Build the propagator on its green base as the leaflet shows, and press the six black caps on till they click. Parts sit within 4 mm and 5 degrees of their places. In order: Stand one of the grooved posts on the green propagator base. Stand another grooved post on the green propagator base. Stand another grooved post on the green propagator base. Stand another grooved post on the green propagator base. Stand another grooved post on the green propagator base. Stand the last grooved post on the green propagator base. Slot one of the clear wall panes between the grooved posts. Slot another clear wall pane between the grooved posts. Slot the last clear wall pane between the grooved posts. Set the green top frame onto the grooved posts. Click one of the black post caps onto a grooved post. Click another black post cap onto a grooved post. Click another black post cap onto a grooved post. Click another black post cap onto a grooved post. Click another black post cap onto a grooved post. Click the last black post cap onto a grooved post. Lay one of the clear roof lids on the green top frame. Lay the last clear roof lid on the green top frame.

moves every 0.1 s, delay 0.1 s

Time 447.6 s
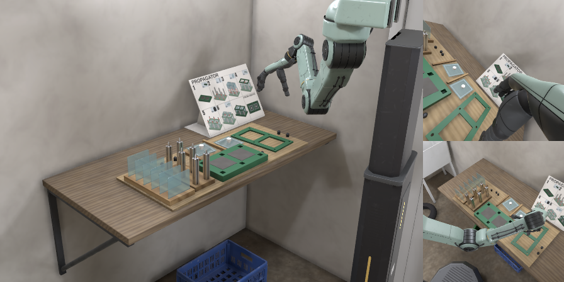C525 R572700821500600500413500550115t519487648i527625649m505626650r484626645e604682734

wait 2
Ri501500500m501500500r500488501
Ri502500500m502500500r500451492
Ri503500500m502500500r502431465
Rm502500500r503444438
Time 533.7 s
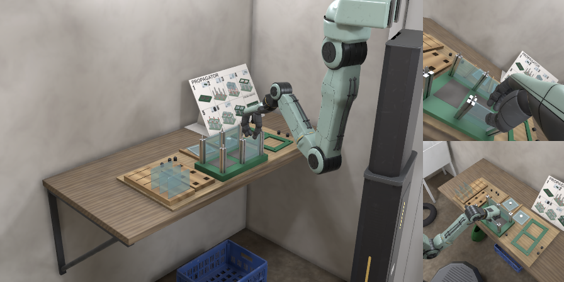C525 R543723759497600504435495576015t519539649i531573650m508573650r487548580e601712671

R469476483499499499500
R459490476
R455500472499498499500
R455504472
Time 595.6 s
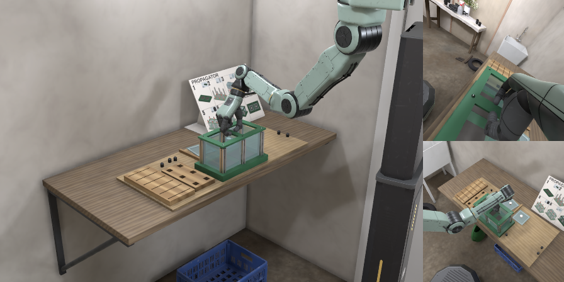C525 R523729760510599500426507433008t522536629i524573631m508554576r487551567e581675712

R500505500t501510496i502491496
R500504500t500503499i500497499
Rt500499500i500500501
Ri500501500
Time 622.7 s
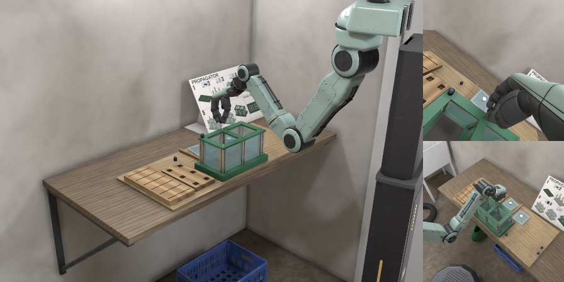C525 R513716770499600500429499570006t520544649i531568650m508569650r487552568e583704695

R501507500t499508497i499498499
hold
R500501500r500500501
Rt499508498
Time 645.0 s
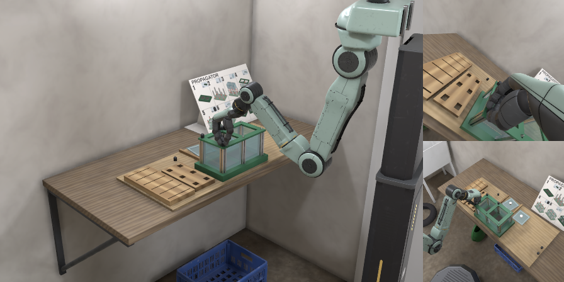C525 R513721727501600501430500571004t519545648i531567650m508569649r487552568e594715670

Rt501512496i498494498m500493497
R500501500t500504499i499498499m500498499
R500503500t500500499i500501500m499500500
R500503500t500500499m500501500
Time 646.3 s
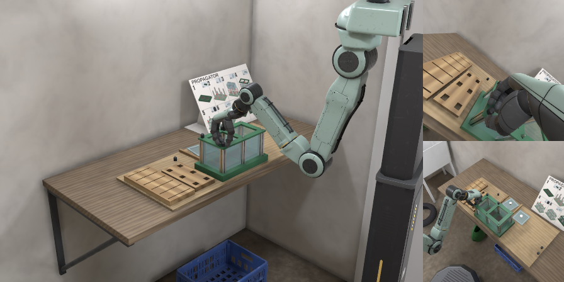C525 R513721727501600501430500571024t519535648i531578650m508578650r487549577e595715670

R503481504500501500500
R507477509500503500500
R516483522500504500500
R526493534500505500500
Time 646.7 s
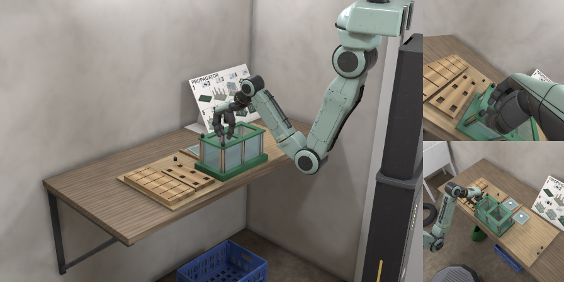C525 R517713732501600502432499574023t520535649i531577650m508578650r487549579e591713674

R531501540500507500500
R532504542500507500500
R531505542500507500500
R531505542500507500500
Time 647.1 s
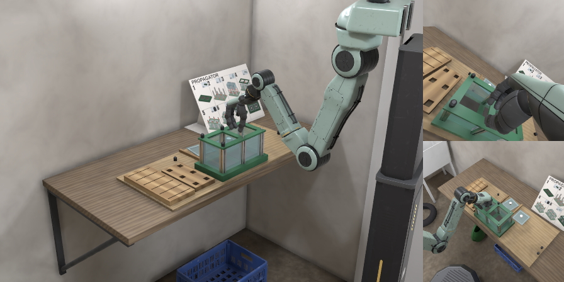C525 R529713748500600501439500579023t520535649i531577650m508578650r487549579e594713678

R532505542500507500500
R532504542501507500500
R532504542501507500500
R532505542501507499500
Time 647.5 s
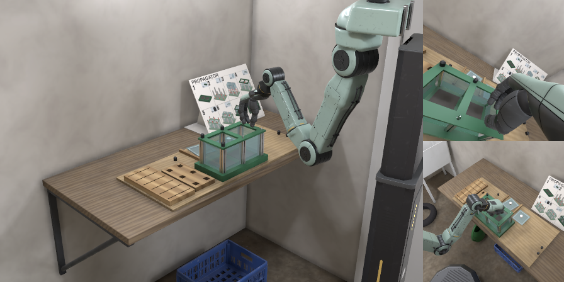C525 R545716769500600500449500586023t520536649i531577650m508578650r487549579e598711687

R531505542501507499500
R531504541501507500500
R531504541501507500500
R531505542501507500500
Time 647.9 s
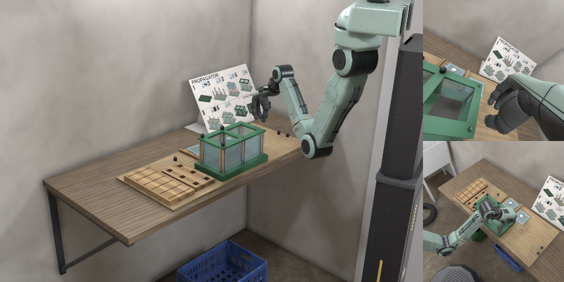C525 R559718788500600500458500591023t520536649i531577650m508578650r487549579e600709696

R531505542501507500500
R532505542500507500500
R531506542501507499500
R530508541501507499500
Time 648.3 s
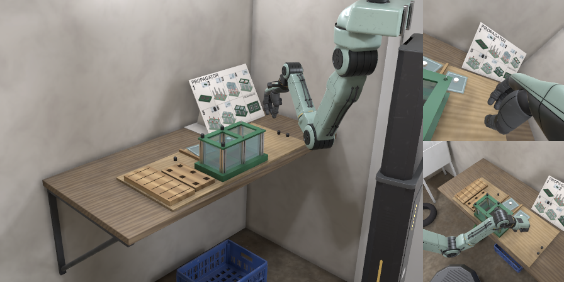C525 R573721807500600499468501595023t520536649i531577650m508578650r487549579e604704706

R530512540501507500500
R529516539501507500500
R528523537501507500500
R525528534502507500500
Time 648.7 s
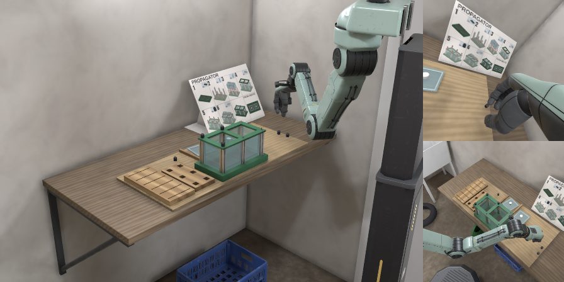C525 R585726822500600499477501597023t520536649i531577650m508578650r487549579e607700714

R519532528502506500500
R515534521501506499500
R509535513501505499500
R505531508502505500500
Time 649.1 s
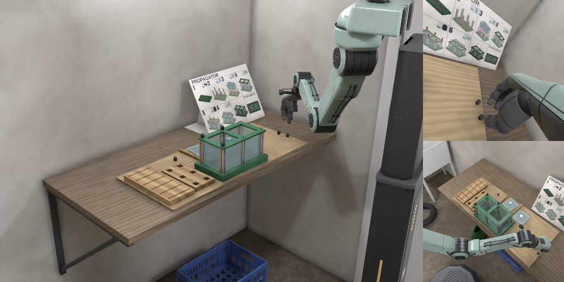C525 R593741833500600498486502599023t520536649i531577650m508578650r487549579e610695720

R502526504502504500500
R500521501501503500500
R498516499
R498510500
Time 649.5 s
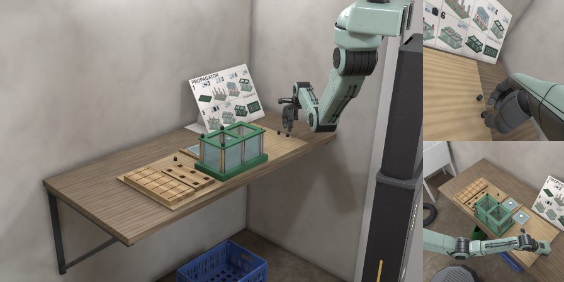C525 R594752835499600499491501600023t520536649i531577650m508578650r487549579e610695720

R499504500
hold
R500500499
hold
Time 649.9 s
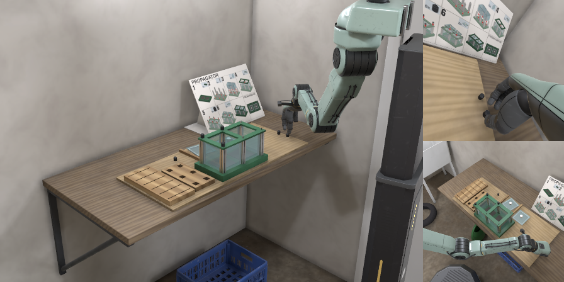C525 R594753835500600500491500600023t520536649i531577650m508578650r487549579e610695720

hold
R499502499
R499505498501500499500
R499506499
R499505500
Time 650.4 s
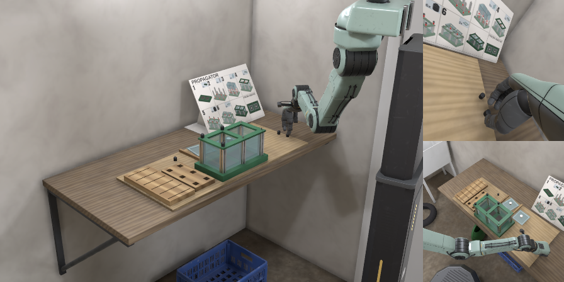C525 R594755835500600500491500600023t520536649i531577650m508578650r487549579e609696719

R499506500
R500508500t500502500i500499500m500499500
R500507500t500505500i500496500m500495500
R500505500t500505500
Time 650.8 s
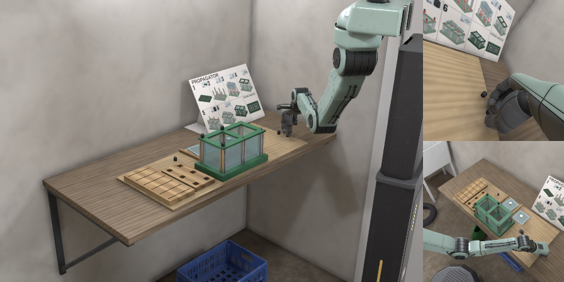C525 R594758835501600500491500600021t520537649i531576650m508577650r487549579e609696719

Rt500505500i500496500m500495500
Rt500505500i500496500m500495500
Rt500505500i500496500m500495500
Rt499500500i500496500m501500500
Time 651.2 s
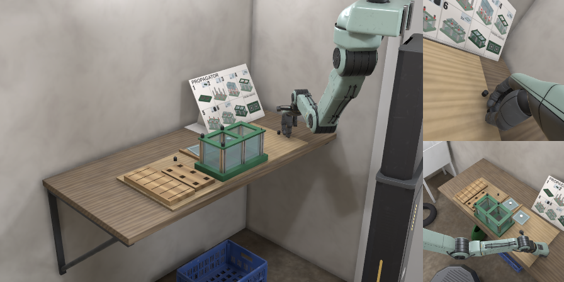C525 R594759835500600501491499600009t520543649i531571650m508571650r487549579e609696719

Ri500495500
Rt500504499i499500500m500498499
Rt501509498i499500500m499495499r500500499
Rt501511497i499499499m499494498r500500496
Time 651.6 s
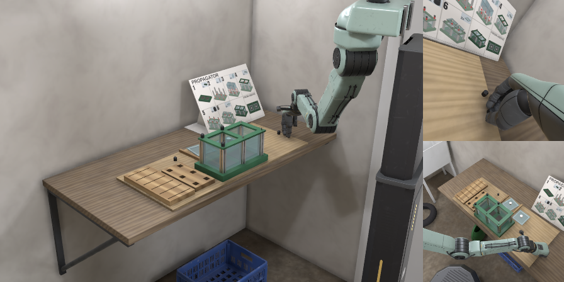C525 R594759835500600501491499600009t519542649i531568650m508571650r487549579e609696719

Rm500495498
Ri499496499r500500496
R500499500t501508498m500495498r500500497
R500494500r500500497
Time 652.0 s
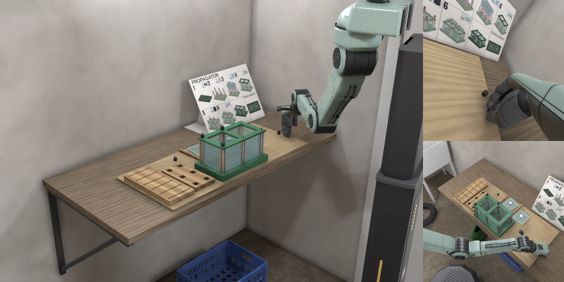C525 R594759835500600501491499600006t520544649i531569650m508570650r487549574e609696719

R499487499r500501497
R497478495
R494472489500499500500r500501497
R487471478499498500500
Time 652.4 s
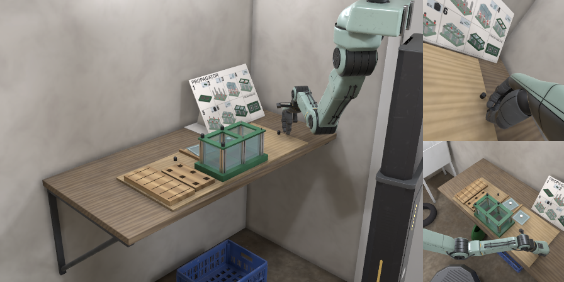C525 R593751833500600501491499600006t520544649i530569650m508570650r487550571e609698717

R481472468499497500500t501510497i499496498m500494498r500501498
R477474462499497500500t501511496i499495498m500493497r500501498
R475475459499497500500r500501499
R474476457499497500500
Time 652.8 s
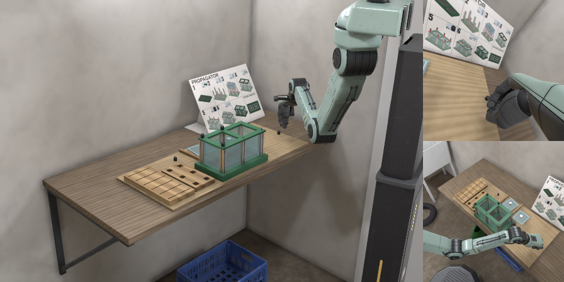C525 R586741821500600501487499599006t520544649i530569650m508570650r487551568e607703708

R474476457499496500500
R474475457498496500500
R474475458498497500500
R475476458498497500500
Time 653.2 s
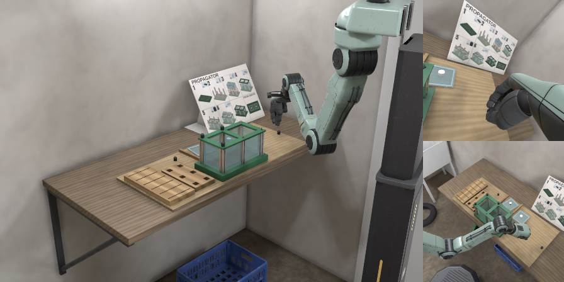C525 R573728800500600501482499598006t520544649i530569650m508570650r487551568e604709695

R475476458498497501500
R475476460499497500500
R477478462499497500500
R479482466498497500500
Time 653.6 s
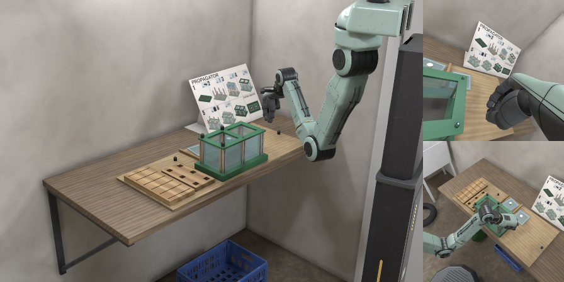C525 R562717782500600502478498597006t520544649i530569650m508570650r487551568e601711688

R482487471498497500500
R487498478
R491508485499499500500
R495511493t500509498i500496499m499494498r500501499
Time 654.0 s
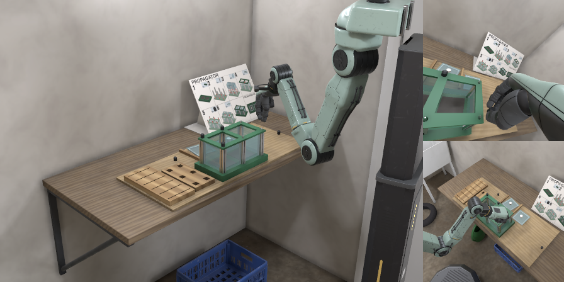C525 R556714771500600501475499597006t520544649i530569650m508570650r487551568e600713684

R498509498t500507498i500497499m499495498
R500506500
R500502500t500508498r500500501
hold
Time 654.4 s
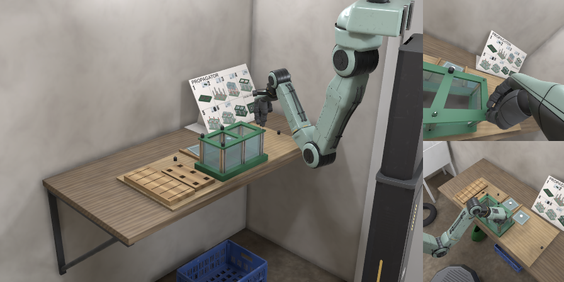C525 R555717770500600500474500597006t520544649i531569650m508570650r487552567e600713683

hold
hold
R500501500500499499500
R500503501t501513496i499495498m500493497r500499501
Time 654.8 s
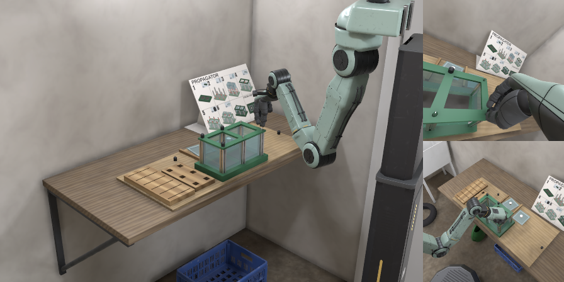C525 R555717770500600500474500597006t520544649i531569650m508570650r487552568e600713683

R500505501t501519493i498492497m500490495
R500507500t502520493i498492497
R500509499i498492497m499489495r500500499
R500510499t501519493
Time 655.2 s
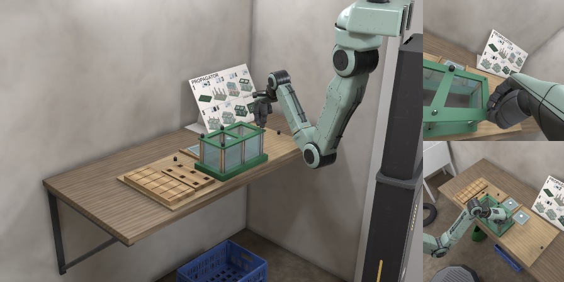C525 R555720770501600500473500596005t520545649i531568650m508570650r487551569e601714681

R500511500
R500511500
R500512500t501522492i498491497m500489495
R500512500t502524491i498489496m500488495
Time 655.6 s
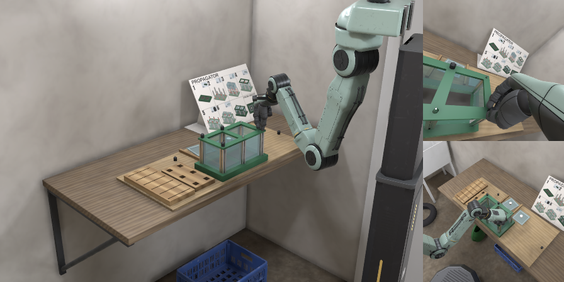C525 R555722770501600501473499596004t520545649i530568649m507569649r487551568e602714680

R500511500499500499500t502528488i498488495m500487494
hold
Ri498489496
hold
R500510500
R500505500
